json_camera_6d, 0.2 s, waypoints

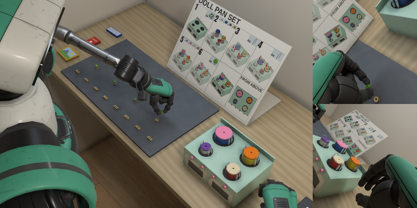R 270 242 1013, 4 25 97, 7 -97 25, 12, tips 15 33 124, 21 60 125, 4 61 125, -12 61 122, -28 63 109. L 18 21 1318, 1 71 70, -95 22 -22, 0, tips 15 -36 124, 16 -58 125, 7 -44 69, -10 -41 61, -21 -40 55. Base. Camera 1029, 0 -70 -71
{"right": {"position": [0.270, 0.242, 1.013], "rotation": [-0.997, -0.058, 0.055, 0.070, -0.967, 0.246], "gripper": 0.012, "thumb": [0.015, 0.033, 0.124], "index": [0.021, 0.060, 0.125], "middle": [0.004, 0.061, 0.125], "ring": [-0.012, 0.061, 0.122], "little": [-0.028, 0.063, 0.109]}, "left": {"position": [0.018, 0.021, 1.318], "rotation": [0.312, 0.668, -0.675, -0.950, 0.225, -0.217], "gripper": 0.000, "thumb": [0.015, -0.036, 0.124], "index": [0.016, -0.058, 0.125], "middle": [0.007, -0.044, 0.069], "ring": [-0.010, -0.041, 0.061], "little": [-0.021, -0.040, 0.055]}, "base": [0.000, 0.000, 0.000]}

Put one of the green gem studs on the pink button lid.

{"right": {"position": [0.271, 0.242, 1.013], "rotation": [-0.997, -0.061, 0.056, 0.073, -0.967, 0.245], "gripper": 0.012, "thumb": [0.015, 0.033, 0.124], "index": [0.021, 0.060, 0.125], "middle": [0.004, 0.060, 0.125], "ring": [-0.013, 0.061, 0.122], "little": [-0.027, 0.063, 0.109]}, "left": {"position": [0.089, 0.019, 1.252], "rotation": [0.316, 0.668, -0.674, -0.949, 0.226, -0.221], "gripper": 0.000, "thumb": [0.016, -0.042, 0.123], "index": [0.017, -0.052, 0.124], "middle": [0.007, -0.044, 0.070], "ring": [-0.010, -0.041, 0.062], "little": [-0.021, -0.040, 0.055]}, "base": [0.000, 0.000, 0.000]}
